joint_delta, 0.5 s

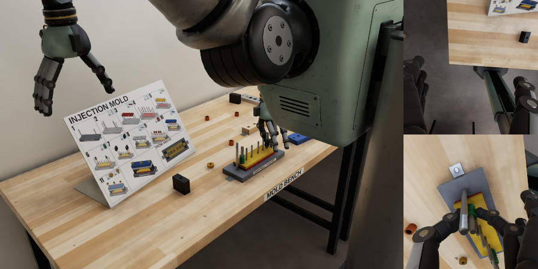R joints 89 56 -120 114 -62 -9 -18, 405 -294 74, -6 2 -100, -95 30 6, 12, tips 0 -16 145, 23 78 145, 0 14 146, -23 77 145. L joints -16 136 22 119 -65 37 -126, 439 349 413, 0 0 -100, 0 -100 0, 126, tips 0 76 145, 23 -74 147, 0 -74 147, -23 -74 147. Torso joints 878. Base. Camera -246 626 655, 66 -60 -45, -69 -72 -4

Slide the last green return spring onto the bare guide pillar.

R488495498490511494493488t500501499i500500500m500499499r500501500 B500500500
